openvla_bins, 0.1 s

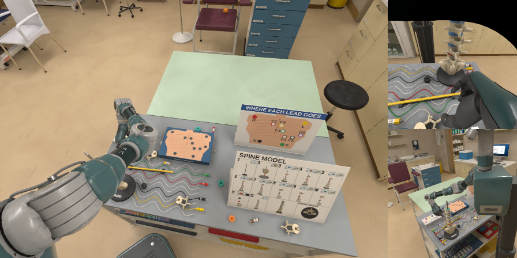R -308 98 993, 45 71 54, -60 69 -41, 31, tips 15 15 124, 15 79 125, 6 43 74, -10 40 66, -21 39 60. Base. Camera 969, -5 -58 -82

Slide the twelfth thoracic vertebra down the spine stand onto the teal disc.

138 130 134 126 113 107 82 128 128 128 128 128 128 128 128 128 128 128 128 128 128 128 128 128 128
